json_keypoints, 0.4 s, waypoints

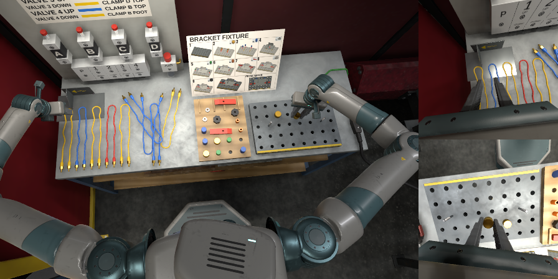R 566 -438 83, -1 1 -100, 26 97 0, 29. L 656 580 108, 31 0 -95, 1 -100 0, 34. Base. Camera 146 15 1199, 29 -4 -96, -9 -100 2
{"right": {"points": [566.7, -439.0, 202.6, 559.4, -461.9, 82.5, 571.9, -414.5, 82.7]}, "left": {"points": [619.4, 579.6, 222.2, 656.7, 552.9, 108.1, 656.3, 607.0, 108.1]}, "base": [0.0, 0.0, 0.000]}

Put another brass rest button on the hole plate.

{"right": {"points": [597.1, -517.1, 188.2, 594.1, -526.9, 68.2, 599.2, -507.5, 68.2]}, "left": {"points": [619.5, 579.8, 222.0, 656.7, 553.0, 107.9, 656.3, 607.1, 107.9]}}
